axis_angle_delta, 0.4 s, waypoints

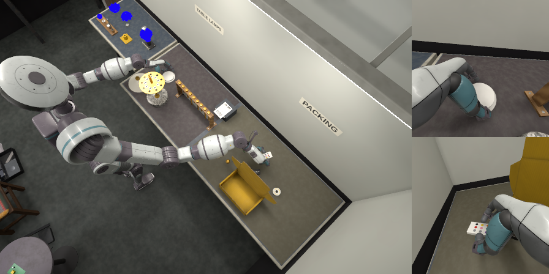R 769 -768 100, 58 -25 -77, -38 -92 1, 21, tips 25 28 134, 26 83 135, 9 55 83. L 696 202 29, 11 -61 -79, -98 -17 -1, 62, tips 21 -2 153, 22 -114 155, 9 -54 93. Base. Camera 195 -884 1711, 21 28 -94, 76 -65 -2

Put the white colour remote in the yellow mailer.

right position: 0.0 0.0 0.0; gripper: 1.7; thumb: -0.1 0.1 -0.1; index: 0.0 -0.3 -0.1; middle: 0.0 0.0 -0.1
left position: 0.0 0.0 -0.7; gripper: 6.2; thumb: 0.0 -0.1 0.0; index: 0.0 0.0 0.0; middle: 0.0 0.0 0.0
